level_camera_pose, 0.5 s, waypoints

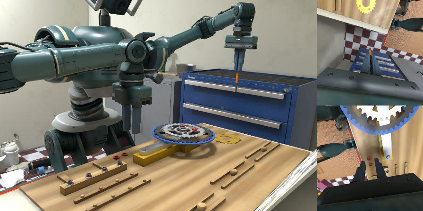R -67 234 708, 1 100 0, 74 -1 -68, 27. L 312 88 1052, 0 100 0, -76 0 65, 4. Base. Camera 321, 1 23 97, 100 -4 0
R483559427501600500574499432027 L578522513500600500424500565004 B500500500

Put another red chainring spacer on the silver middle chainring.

R479574425500600500574499433027 L578522513500600500424500565000
